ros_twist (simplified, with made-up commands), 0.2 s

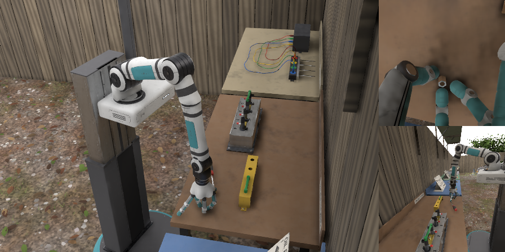R 486 -96 16, 0 0 -100, 96 -28 0, 22, tips 0 -19 147, 110 -36 132, 12 16 147, -11 15 147, -110 -36 132. Base. Camera 1183 -1250 1346, -45 70 -55, 85 52 -5

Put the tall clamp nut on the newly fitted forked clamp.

twist: {linear: {x: 0.000, y: 0.000, z: 0.000}, angular: {x: 0.00, y: 0.00, z: 0.00}}
gripper: {position: 0.014}
thumb: {thumb_x: 0.000, thumb_y: 0.017, thumb_z: -0.001}
index: {index_x: 0.000, index_y: 0.000, index_z: 0.000}
middle: {middle_x: -0.007, middle_y: -0.007, middle_z: -0.001}
ring: {ring_x: 0.008, ring_y: -0.011, ring_z: -0.001}
little: {little_x: 0.000, little_y: 0.000, little_z: 0.000}
cmd_vel: {linear: {x: 0.000, y: 0.000}, angular: {z: 0.00}}
